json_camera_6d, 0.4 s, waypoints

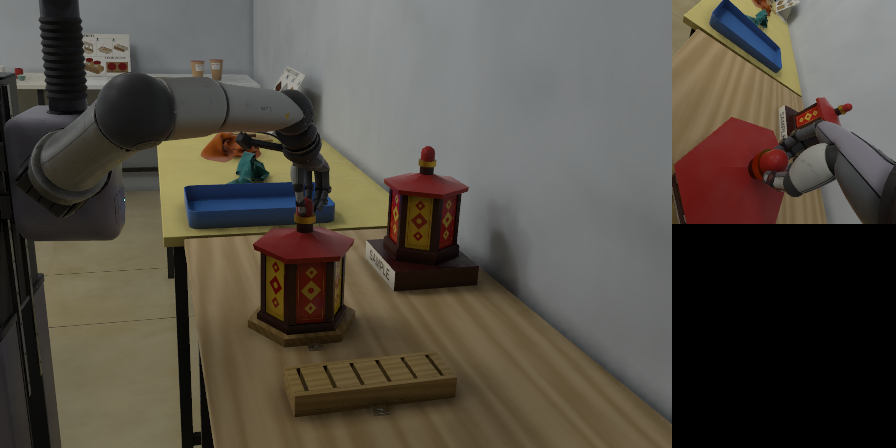R -52 -31 1178, -4 96 29, 37 -26 89, 21, tips 11 20 104, 18 55 106, 3 52 105, -11 47 102. Base. Camera 564, 4 -95 -31
{"arm": {"position": [-0.052, -0.031, 1.178], "rotation": [-0.928, -0.141, 0.344, 0.370, -0.260, 0.892], "gripper": 0.021, "thumb": [0.011, 0.020, 0.104], "index": [0.018, 0.055, 0.106], "middle": [0.003, 0.052, 0.105], "ring": [-0.011, 0.047, 0.102]}, "base": [0.000, 0.000, 0.000]}

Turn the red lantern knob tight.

{"arm": {"position": [-0.052, -0.032, 1.180], "rotation": [-0.252, -0.306, 0.918, 0.967, -0.047, 0.250], "gripper": 0.007, "thumb": [0.015, 0.036, 0.101], "index": [0.017, 0.045, 0.103], "middle": [0.003, 0.048, 0.103], "ring": [-0.011, 0.047, 0.102]}, "base": [0.000, 0.000, 0.000]}
